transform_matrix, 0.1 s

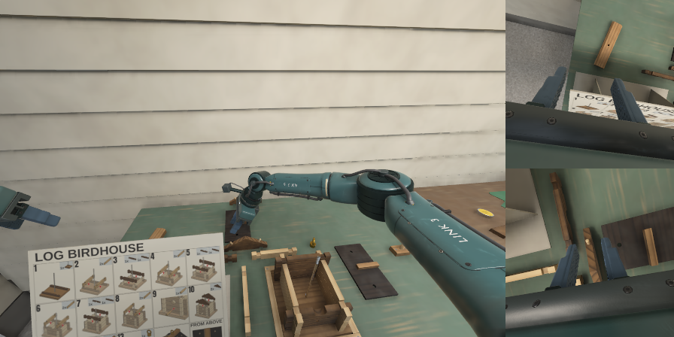R 551 7 123, 1 44 -90, 100 -3 0, 32. L 428 424 327, 47 -1 -88, -2 -100 0, 63. Base. Head -7 30. Camera 120 -10 603, 86 -10 -50, -12 -99 0
right matrix: 0.032 0.999 0.011 0.551 0.896 -0.034 0.442 0.007 0.443 -0.004 -0.897 0.123; gripper: 0.032
left matrix: 0.884 -0.015 0.467 0.428 -0.013 -1.000 -0.007 0.424 0.467 0.000 -0.884 0.327; gripper: 0.063
base: 0.000 0.000 0.000
head: -0.119 0.518

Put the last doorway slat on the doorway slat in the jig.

right matrix: 0.032 0.999 0.012 0.551 0.896 -0.034 0.443 0.006 0.443 -0.004 -0.896 0.123
left matrix: 0.884 -0.015 0.467 0.428 -0.014 -1.000 -0.007 0.423 0.467 0.000 -0.884 0.328
base: 0.006 0.029 -0.001
